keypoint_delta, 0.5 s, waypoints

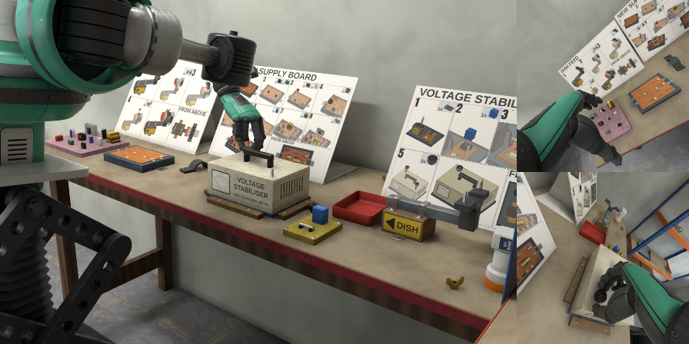R -21 362 1279, 0 100 1, 65 1 -76, 31, tips 15 24 125, 24 70 125, 6 70 125, -10 40 66, -21 39 59. L -542 210 1493, 0 100 0, -64 0 -77, 96, tips 15 12 123, 21 -106 124, 4 -106 125, -13 -107 122, -28 -104 102. Base. Camera 1192, 0 32 95, 100 -1 0

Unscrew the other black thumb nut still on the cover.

R499499500506501491496500507t500505500i500496500m500496500r500500500l500500500 L500500500
